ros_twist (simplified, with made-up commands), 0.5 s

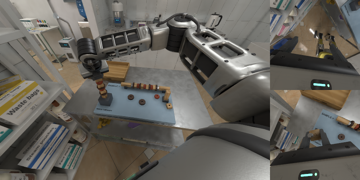R 541 -23 246, 53 3 -85, 6 -100 0, 33. L 299 271 421, 0 0 -100, 0 -100 0, 110. Head -26 47. Camera 112 -35 546, 62 -30 -73, -44 -90 0

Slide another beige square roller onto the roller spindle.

right_twist: {linear: {x: 0.000, y: 0.000, z: -0.009}, angular: {x: 0.00, y: 0.00, z: 0.00}}
right_gripper: {position: 0.053}
left_twist: {linear: {x: 0.000, y: 0.000, z: 0.000}, angular: {x: 0.00, y: 0.00, z: 0.00}}
left_gripper: {position: 0.110}
head: {pan: 0.00, tilt: 0.00}
